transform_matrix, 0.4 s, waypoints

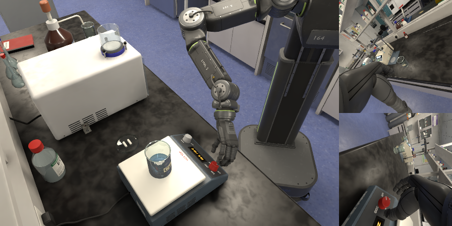R 539 -370 109, 37 -37 -85, 80 59 8, 46, tips 13 10 105, 18 68 105, 4 69 105, -10 68 102, -23 69 92. L 569 -4 292, 0 0 -100, -100 0 0, 81, tips 13 10 103, 18 -89 104, 3 -90 105, -11 -90 102, -24 -88 86. Camera 1013 -404 789, -68 -16 -72, -18 98 -5
right matrix: -0.477 0.800 0.365 0.539 0.712 0.595 -0.372 -0.370 -0.515 0.083 -0.853 0.109; gripper: 0.046; thumb: 0.013 0.010 0.105; index: 0.018 0.068 0.105; middle: 0.004 0.069 0.105; ring: -0.010 0.068 0.102; little: -0.023 0.069 0.092
left matrix: 0.002 -1.000 -0.002 0.569 -1.000 -0.002 0.002 -0.004 -0.002 0.002 -1.000 0.292; gripper: 0.081; thumb: 0.013 0.010 0.103; index: 0.018 -0.089 0.104; middle: 0.003 -0.090 0.105; ring: -0.011 -0.090 0.102; little: -0.024 -0.088 0.086

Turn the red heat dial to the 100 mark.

right matrix: -0.479 0.799 0.363 0.538 0.715 0.595 -0.366 -0.368 -0.508 0.084 -0.857 0.108; gripper: 0.042; thumb: 0.013 0.011 0.104; index: 0.018 0.067 0.105; middle: 0.004 0.067 0.105
left matrix: 0.002 -1.000 -0.002 0.569 -1.000 -0.002 0.001 -0.004 -0.001 0.002 -1.000 0.292
